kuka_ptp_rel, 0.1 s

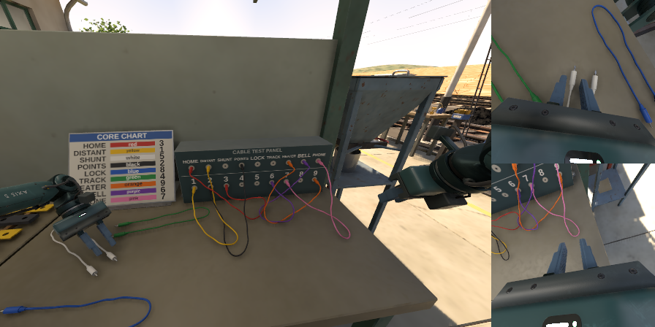R joints 133 71 -116 121 -95 67 43, 479 -284 224, 60 10 -80, 17 -99 1, 26. L joints 99 67 -124 61 -41 93 -127, 412 453 35, -23 -60 -76, -93 37 -1, 26. Torso joints 384. Base. Camera 121 11 464, 90 11 -43, 12 -99 0

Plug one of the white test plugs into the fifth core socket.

L: PTP_REL {A1 -0.82, A2 0.21, A3 0.42, A4 0.51, A5 -0.18, A6 -0.69, A7 -0.03}
